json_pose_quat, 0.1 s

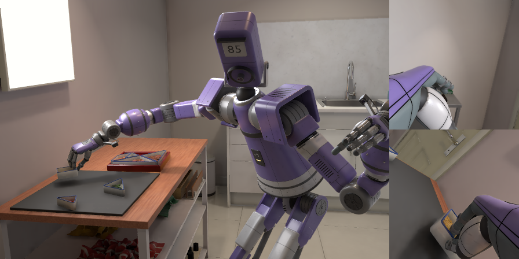R 581 -555 72, 32 -22 -92, 95 10 30, 0, tips 17 41 123, 21 55 126, 5 53 124, -12 50 121. L 235 517 323, 78 -32 -54, -57 -71 -41, 96, tips 15 12 123, 21 -106 124, 4 -106 125, -13 -107 122. Base. Camera 991 1087 550, -52 -83 -20, -85 53 -3
{"right": {"position": [0.581, -0.555, 0.072], "rotation": [0.194, 0.672, 0.714, 0.028], "gripper": 0.000, "thumb": [0.017, 0.041, 0.123], "index": [0.021, 0.055, 0.126], "middle": [0.005, 0.053, 0.124], "ring": [-0.012, 0.050, 0.121]}, "left": {"position": [0.235, 0.517, 0.323], "rotation": [0.028, -0.793, 0.378, -0.478], "gripper": 0.096, "thumb": [0.015, 0.012, 0.123], "index": [0.021, -0.106, 0.124], "middle": [0.004, -0.106, 0.125], "ring": [-0.013, -0.107, 0.122]}, "base": [0.000, 0.000, 0.000]}

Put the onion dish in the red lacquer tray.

{"right": {"position": [0.568, -0.559, 0.098], "rotation": [0.195, 0.671, 0.714, 0.029], "thumb": [0.019, 0.071, 0.108], "index": [0.019, 0.032, 0.114], "middle": [0.005, 0.045, 0.120], "ring": [-0.012, 0.048, 0.120]}}
